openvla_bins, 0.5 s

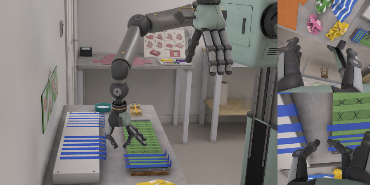R -76 213 1582, 1 96 27, 99 -4 10, 19, tips 0 -19 145, 23 102 129, 0 17 146, -23 98 133. L 166 -76 989, -3 96 27, -40 -26 88, 126, tips 0 76 145, 23 -74 147, 0 -74 147, -23 -74 147. Base. Camera 720, 3 -96 -27

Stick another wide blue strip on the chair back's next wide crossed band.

91 140 94 124 116 175 38 128 128 128 128 128 128 128 128 128 128 128 128 128 129 127 128 128 128 255 128 128 128 128 128 128 128 128 128 128 128 128 128 128 128
